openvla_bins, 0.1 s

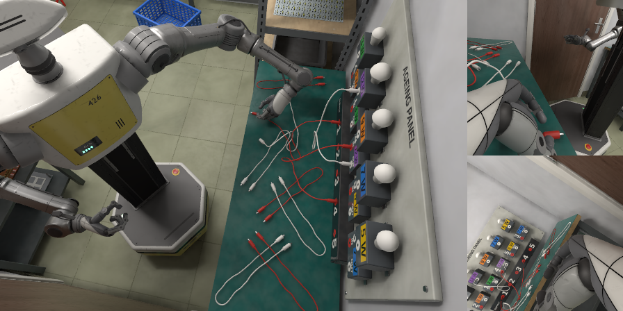R -383 190 1000, 77 -61 20, 64 72 -28, 10, tips 17 32 122, 18 70 123, 6 47 80, -11 43 71. L 110 -194 1256, -63 17 76, 27 -86 42, 11, tips 16 -31 123, 18 -70 124, 7 -47 80, -11 -44 71. Base. Camera 1868, -2 -45 -90

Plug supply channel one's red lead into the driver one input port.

128 128 128 128 128 128 26 128 128 128 128 128 128 128 128 128 128 128 128 126 130 132 128 130 132 27 128 128 128 128 128 128 128 128 128 128 128 128 128 128 128
